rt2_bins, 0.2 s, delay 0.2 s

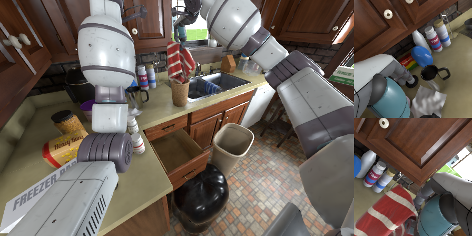R 864 -476 1323, 20 -19 -96, 97 -13 23, 0, tips 26 47 149, 29 77 152, 6 57 152. L 820 -145 1272, 0 0 -100, -100 0 0, 119, tips 21 13 152, 30 -130 154, 6 -130 154. Camera 200 -45 1430, 67 -41 -62, -52 -86 0

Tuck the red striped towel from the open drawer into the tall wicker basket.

0 145 115 125 122 128 128 255 128 128 128 128 128 128 128 128 128 128 128 128 128 128 128 0 128 128 128 128 128 128 128 128 128
